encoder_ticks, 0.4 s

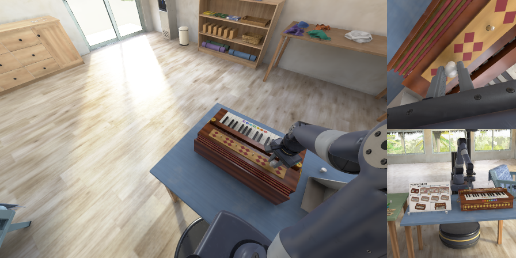R joints -12 30 100 0 50 41, 447 81 181, 0 0 -100, 50 87 0, 22. Torso joints 495. Base. Camera 1 200 775, 50 38 -78, 61 -79 0
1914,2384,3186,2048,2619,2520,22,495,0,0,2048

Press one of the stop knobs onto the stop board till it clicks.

1912,2383,3186,2046,2620,2522,44,495,0,0,2048
